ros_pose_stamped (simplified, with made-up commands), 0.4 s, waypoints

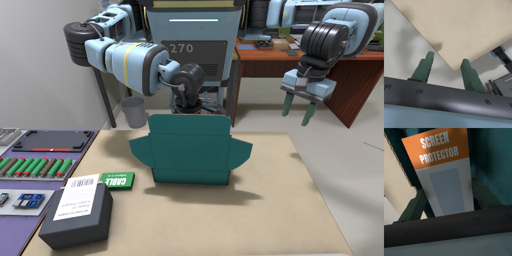R 516 -2 880, 6 0 -100, 100 -2 6, 81. L 467 302 961, 0 1 -100, -77 -64 0, 50. Base. Camera 949 25 1293, -79 -4 -62, -4 100 -1
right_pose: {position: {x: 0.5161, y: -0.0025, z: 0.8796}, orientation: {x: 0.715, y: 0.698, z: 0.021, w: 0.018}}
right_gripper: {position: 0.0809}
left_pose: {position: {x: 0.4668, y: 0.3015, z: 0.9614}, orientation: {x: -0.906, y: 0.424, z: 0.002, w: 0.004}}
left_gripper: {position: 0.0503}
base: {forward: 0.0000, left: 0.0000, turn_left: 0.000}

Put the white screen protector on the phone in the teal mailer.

right_pose: {position: {x: 0.5188, y: -0.0026, z: 0.8288}, orientation: {x: 0.716, y: 0.698, z: 0.022, w: 0.019}}
right_gripper: {position: 0.0712}
left_pose: {position: {x: 0.4670, y: 0.3015, z: 0.9612}, orientation: {x: -0.906, y: 0.424, z: 0.002, w: 0.003}}
base: {forward: -0.0001, left: 0.0000, turn_left: 0.000}
